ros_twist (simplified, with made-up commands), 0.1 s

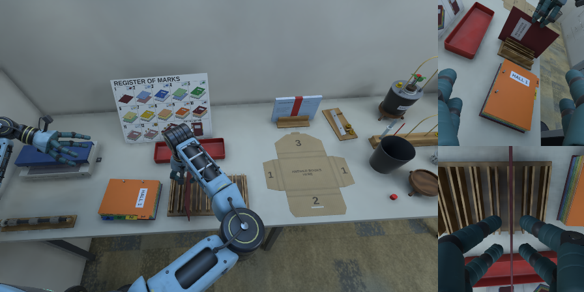R 501 -264 172, 0 5 -100, -7 100 5, 18, tips 18 -17 131, 19 17 131, -19 17 131, -19 -17 131. L 553 117 240, -1 -87 -49, -87 -24 43, 112, tips 19 66 131, 19 -66 131, -19 -66 131, -19 66 131. Base. Camera 106 -427 909, 58 6 -81, 6 -100 -3

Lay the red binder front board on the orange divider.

right_twist: {linear: {x: 0.003, y: 0.001, z: -0.003}, angular: {x: 0.03, y: 0.04, z: 0.00}}
right_gripper: {position: 0.018}
right_thumb: {thumb_x: 0.000, thumb_y: 0.000, thumb_z: 0.000}
right_index: {index_x: 0.000, index_y: 0.000, index_z: 0.000}
right_middle: {middle_x: 0.000, middle_y: 0.000, middle_z: 0.000}
right_ring: {ring_x: 0.000, ring_y: 0.000, ring_z: 0.000}
left_twist: {linear: {x: 0.000, y: 0.000, z: 0.000}, angular: {x: 0.00, y: 0.00, z: 0.00}}
left_gripper: {position: 0.112}
left_thumb: {thumb_x: 0.000, thumb_y: 0.000, thumb_z: 0.000}
left_index: {index_x: 0.000, index_y: 0.000, index_z: 0.000}
left_middle: {middle_x: 0.000, middle_y: 0.000, middle_z: 0.000}
left_ring: {ring_x: 0.000, ring_y: 0.000, ring_z: 0.000}
cmd_vel: {linear: {x: 0.000, y: 0.000}, angular: {z: 0.00}}
